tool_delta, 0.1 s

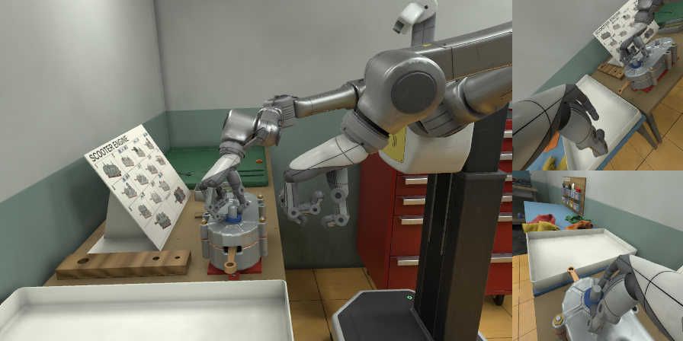R -70 342 750, 25 92 -29, -77 1 -64, 19, tips 15 24 122, 18 72 123, 7 48 69, -11 46 61. L 79 241 491, 0 100 0, 97 0 -25, 9, tips 17 -32 122, 18 -69 123, 7 -47 80, -10 -44 71. Base. Camera 1243, -1 30 96, 100 4 0

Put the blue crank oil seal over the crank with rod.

R501500500500500500485t500506499i501495498m500500499r500500500 L500500500500500500501t500500500i500500500m499500500r500500499 B500500500
